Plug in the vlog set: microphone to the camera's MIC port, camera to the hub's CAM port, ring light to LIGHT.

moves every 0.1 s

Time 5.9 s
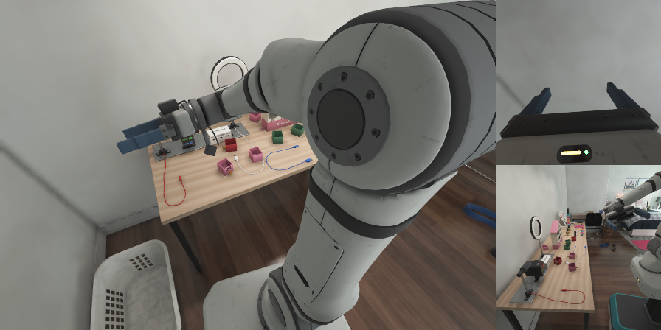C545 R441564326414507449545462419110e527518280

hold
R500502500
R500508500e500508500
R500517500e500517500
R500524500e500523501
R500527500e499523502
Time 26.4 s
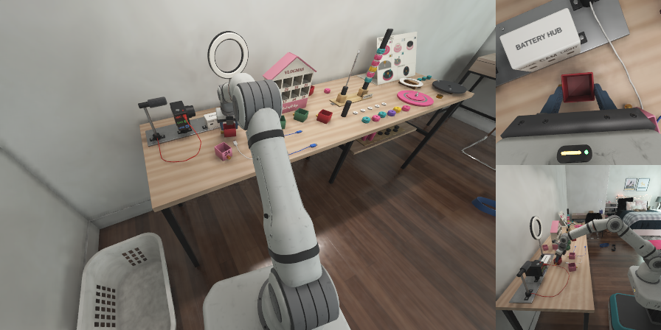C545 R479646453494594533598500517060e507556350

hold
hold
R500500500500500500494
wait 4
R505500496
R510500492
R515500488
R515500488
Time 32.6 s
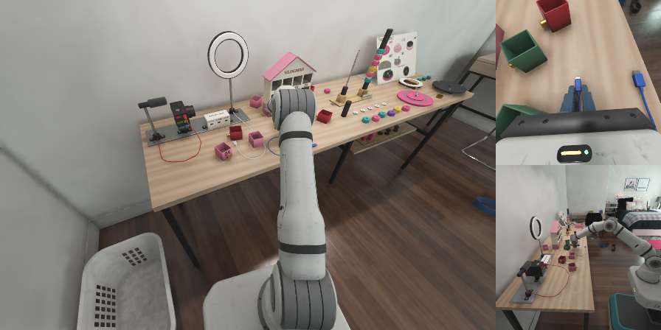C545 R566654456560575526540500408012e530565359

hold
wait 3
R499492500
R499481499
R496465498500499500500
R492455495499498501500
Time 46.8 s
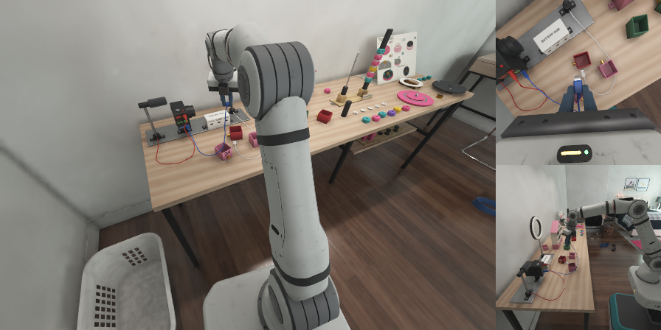C545 R480602430500596528600501500016e511534326

R468540538504473501500
R484550537504476501500
R496555534505479501500
R503559530504484500500
R503558527503488500500
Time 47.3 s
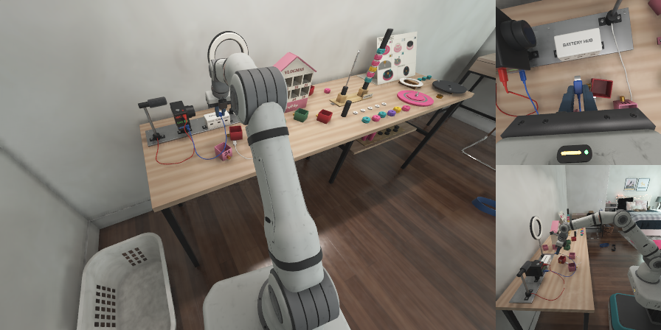C545 R471626447487594530592501539016e507548343

R501552522502493500500
R499544518
R498531512
R498521509
R499511504
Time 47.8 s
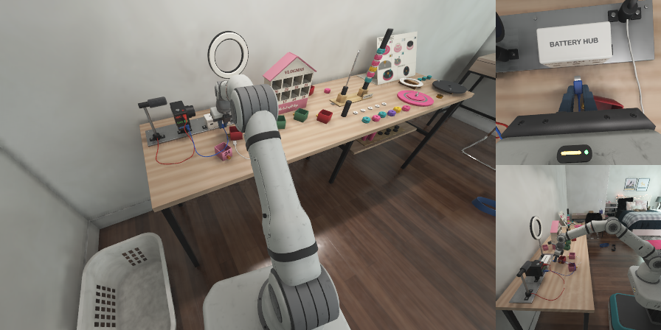C545 R471646455485594531590500544016e506560352

R499504501
hold
hold
hold
R500499501
R499499503
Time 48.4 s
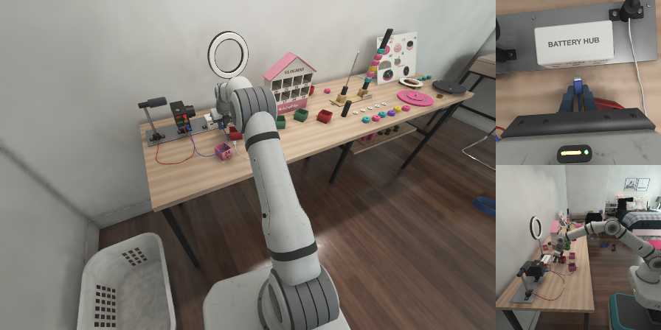C545 R470647456485594531590500544016e505561353

R498500504
R497500505
R497499505
R498499505
R498500504
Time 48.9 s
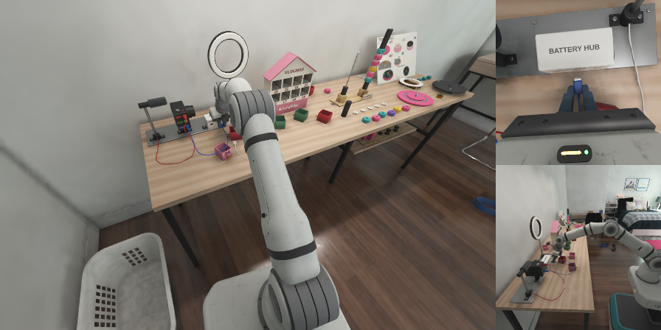C545 R469647458485594531590500544016e505564354

R497499505
R497500505
R498500505
R498500504
R498499505
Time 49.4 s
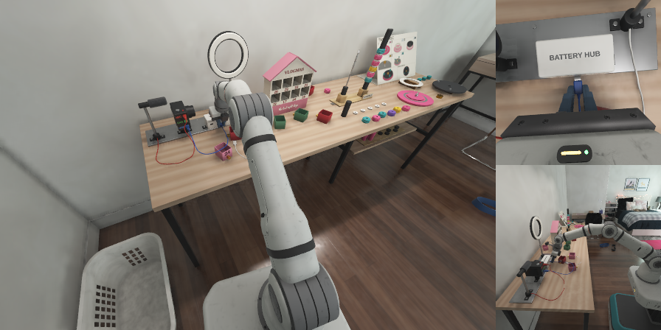C545 R468647460485594531590500544016e504567356

R497500505
R497500505
R497500507
R496500508
R496500509
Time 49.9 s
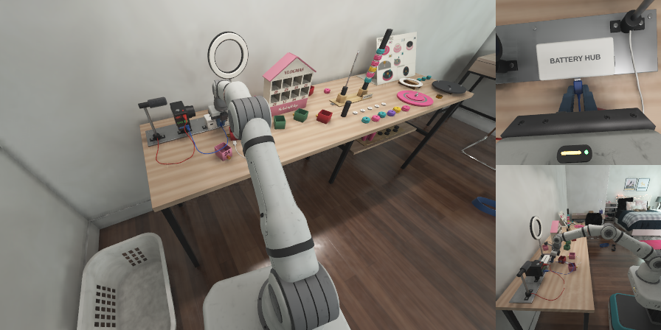C545 R467647462485594529590500544016e503570358

R495500510
R494500511
R495500511
R500501501501500500500
R500500501502500501500
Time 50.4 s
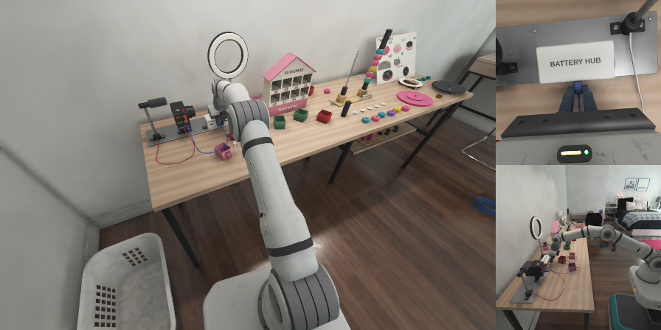C545 R467647463486595529590500544016e503571359

hold
hold
hold
hold
R500500500501501500500
R501500499
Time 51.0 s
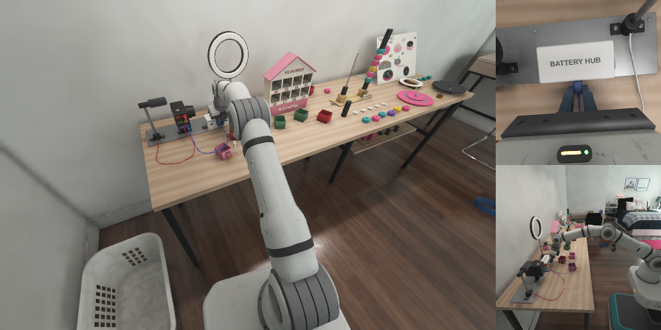C545 R467647462485594530590500544016e503570358

R501500498
hold
R501500498500500500500
hold
hold
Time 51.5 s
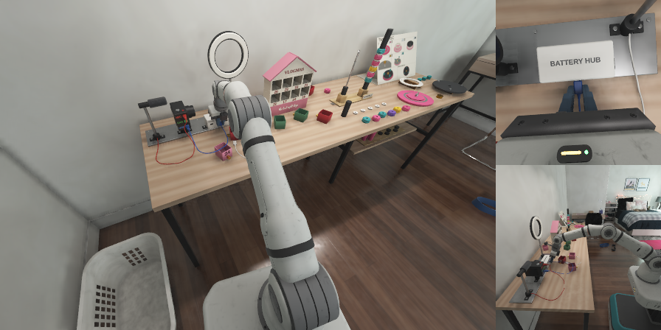C545 R467647462485594532590500544016e503569357

R500499500500500500500
hold
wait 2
R500499500500500500513
hold
hold
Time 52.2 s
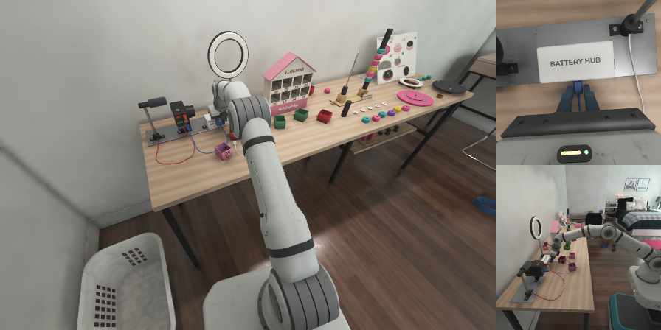C545 R467647462485594532590500544026e503569357

R500500499
R501497498
R502490495
R505481490
R509472483
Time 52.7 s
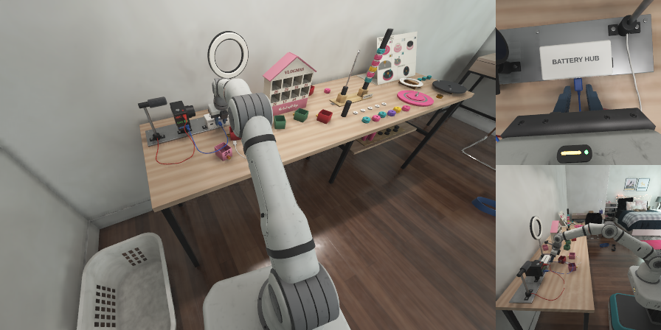C545 R468644460485594532590500544029e504565355

R515467474500502500500
R522471462499507500500
R528481452499512500503
R532494448500515500500
R532505450500514500504
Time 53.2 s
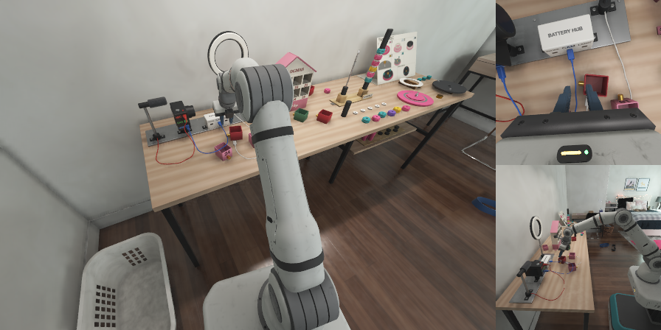C545 R479632442489593534595500531029e510543338

R528515457500511500500
R521519469499507500505
R512520484
R505516495
hold
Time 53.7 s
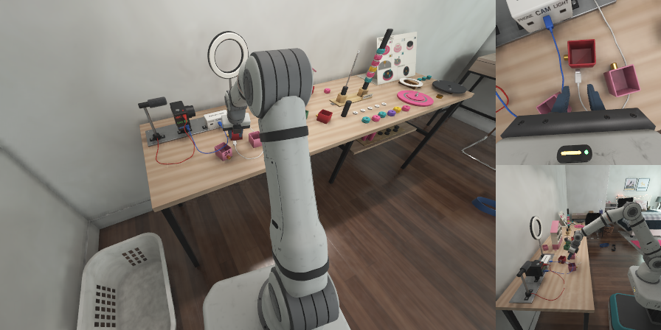C545 R488640428493594535598500520034e514537331

hold
hold
hold
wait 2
R499507502500501500496
R498514504500502500492
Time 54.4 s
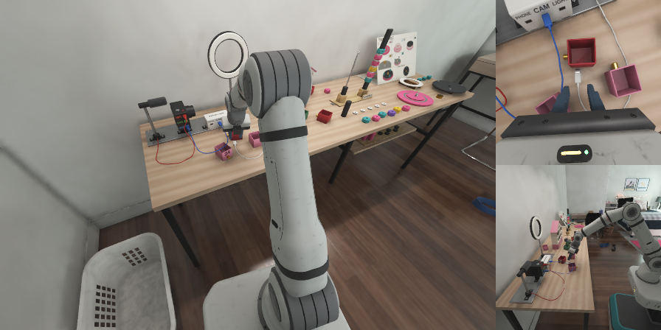C545 R488641428493594534598500520034e514537331

R497522507500502500500
R497523509500502500500
R498522508500502500500
R498519507
R499514505
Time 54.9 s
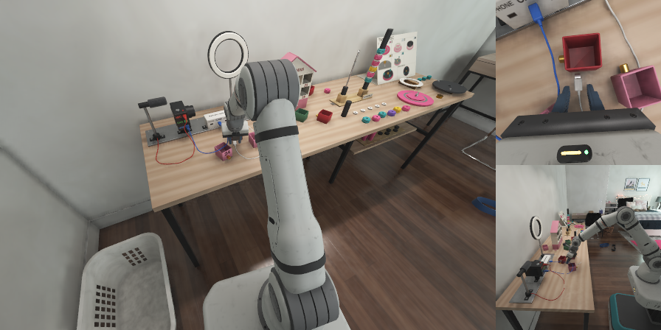C545 R487652432494594534599500517028e511543338

R500509503
R500505501
R500503500
hold
hold
R500501502
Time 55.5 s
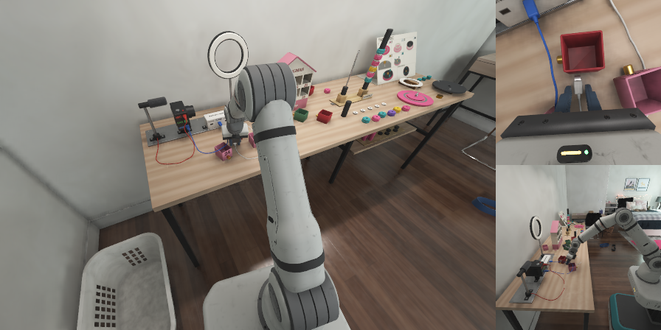C545 R487655433494594535599500517026e511544340

R500501503500500500474
hold
hold
hold
hold
hold
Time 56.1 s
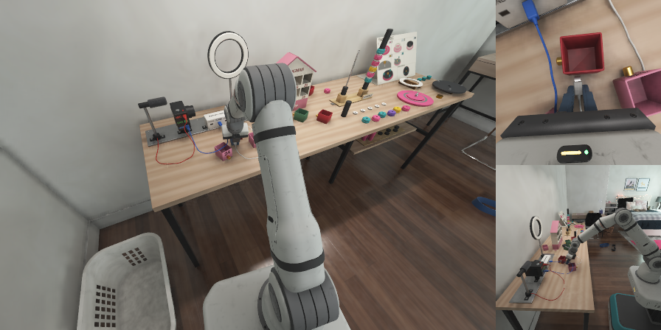C545 R487655433494594534599500517016e511545340

R500494498
R501485496
R503472493500499500500
R504462493500498500500
R502453500500494500500
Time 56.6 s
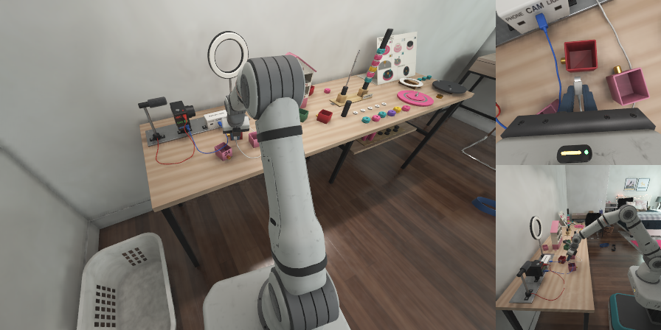C545 R488643431493594535598500519016e513540335

R499450510500490500500
R493464530500488500500
R487484546500487500500
R483506555500487499500
R483518552500488500500
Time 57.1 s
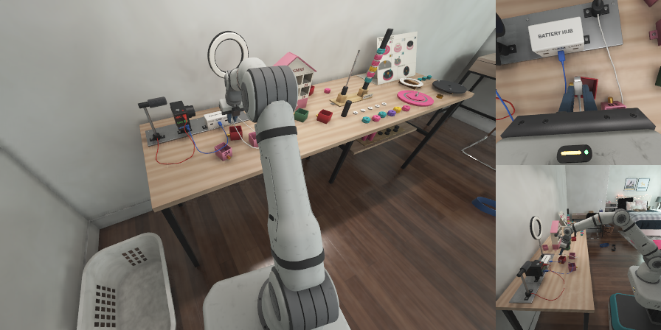C545 R483633450487594532592500539016e512547342

R486526540501493500500
R490529528501497500500
R493526516501499500500
R497519508
R499511503
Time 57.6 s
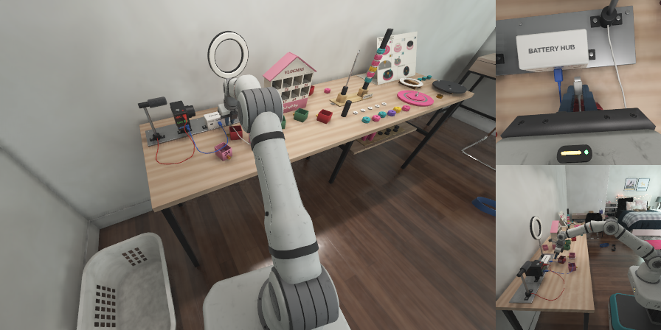C545 R479645460485594531590500544016e509562355

hold
hold
hold
hold
R500501501
R500499502
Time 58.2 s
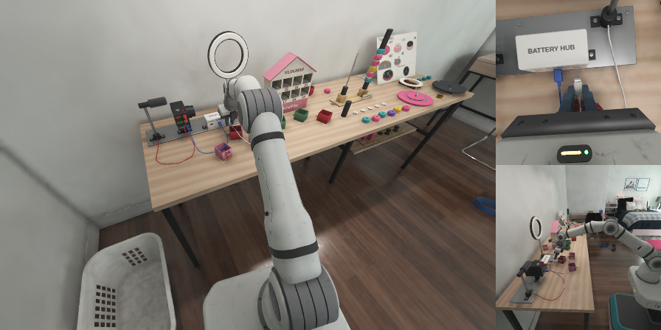C545 R479645461485594531590500544016e509563355

R499498503
R498498504
R497499505
R497500505
R498502504
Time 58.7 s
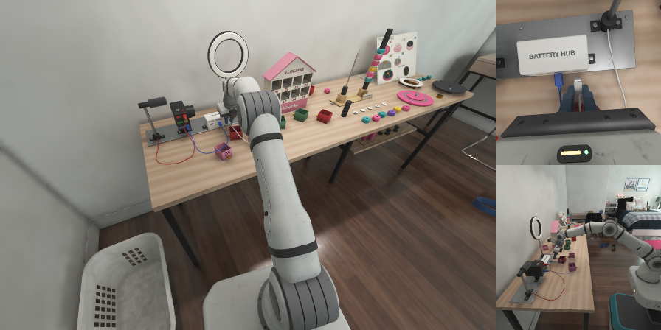C545 R478644463485594531590500544016e509565357

R499504504
R499505503
R499505502
R499504501
R499505501
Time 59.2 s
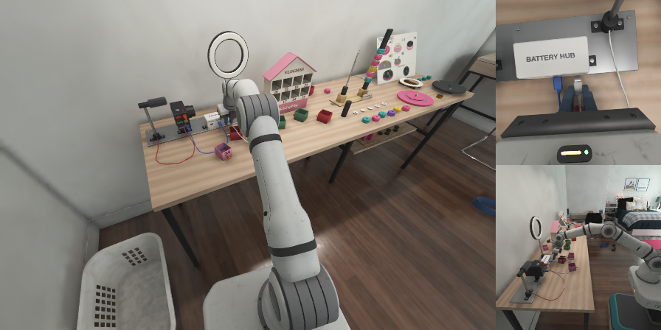C545 R477647464485594531590500544016e508568358

R499504502
R499502503
R498500504
R498500504
R497500505
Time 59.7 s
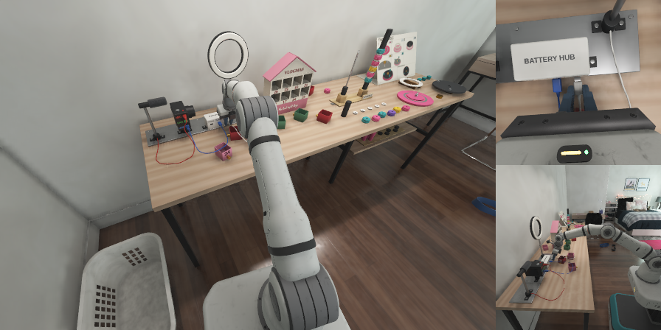C545 R477648465485594531590500544016e508570359

R496500507
R496500509
R495500510
R499501501500500500500
R499501501502500501500
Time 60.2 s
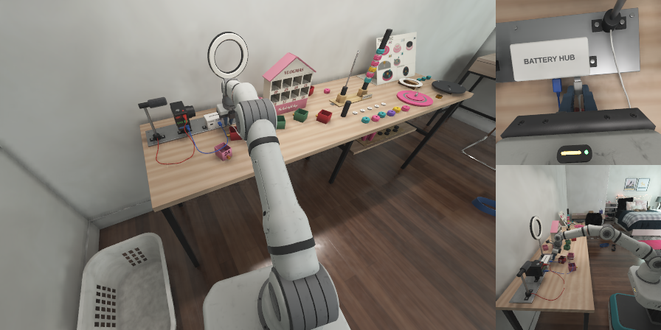C545 R476648465486595528590500544016e507572361

hold
hold
hold
hold
R500500500502500501500
R501501498
